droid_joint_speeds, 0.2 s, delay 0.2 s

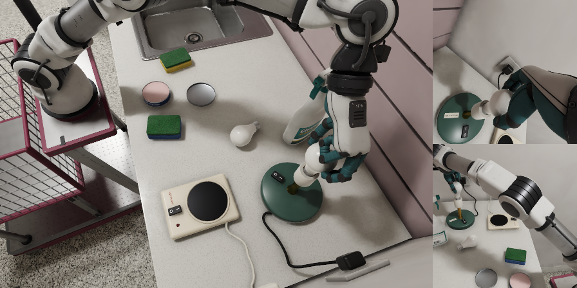R joints 30 47 -29 47 -15 74 49, 752 -675 222, -22 4 -97, -15 -99 0, 53, tips 15 12 124, 24 80 125, 6 79 125, -10 43 56. Camera 471 -779 657, 22 42 -88, 91 -41 3

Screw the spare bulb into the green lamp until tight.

[-0.01, -0.05, 0.03, 0.08, -0.01, -0.08, -0.10, 0.35, -0.002, -0.023, 0.000, 0.001, 0.025, 0.000, 0.000, 0.025, 0.001, 0.000, 0.000, 0.000]
